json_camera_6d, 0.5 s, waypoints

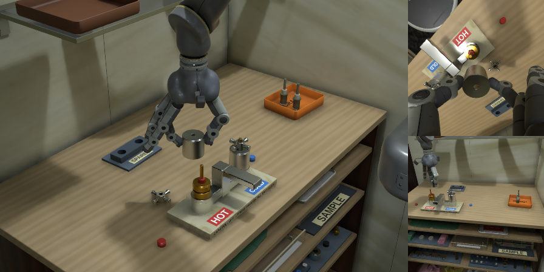R -24 3 1317, -1 86 51, -99 5 -10, 44, tips 0 -35 175, 30 106 172, 0 33 177, -30 99 175. Camera 860, 0 -86 -51
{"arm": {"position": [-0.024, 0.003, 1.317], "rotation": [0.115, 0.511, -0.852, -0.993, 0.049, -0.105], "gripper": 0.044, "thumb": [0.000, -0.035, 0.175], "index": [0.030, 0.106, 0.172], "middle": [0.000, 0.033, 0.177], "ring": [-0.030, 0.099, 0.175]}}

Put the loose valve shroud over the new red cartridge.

{"arm": {"position": [-0.005, 0.019, 1.280], "rotation": [0.115, 0.505, -0.856, -0.993, 0.056, -0.100], "gripper": 0.029, "thumb": [0.000, -0.015, 0.170], "index": [0.030, 0.108, 0.170], "middle": [0.000, 0.002, 0.167], "ring": [-0.030, 0.095, 0.177]}}
